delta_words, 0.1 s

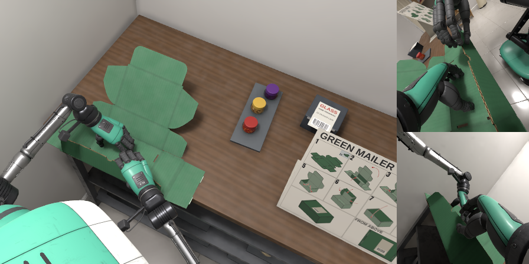R -177 1043 498, -39 71 59, -38 -71 60, 28, tips 13 27 124, 21 70 125, 4 70 125, -13 70 122, -28 72 109. L -224 1107 597, 1 100 1, -93 1 36, 78, tips 15 0 124, 21 -92 126, 4 -93 125, -13 -94 121, -27 -92 108. Base. Camera 1124, 4 85 52, 100 -5 0

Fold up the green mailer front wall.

R left 15 down 2 near 26 tipaway 0 open 2t498497500i500500500m500500500l500500500 L left 1 down 11 tipaway 0 close 4t500497501i500501500m500501500r500500500l499497499 B500500500
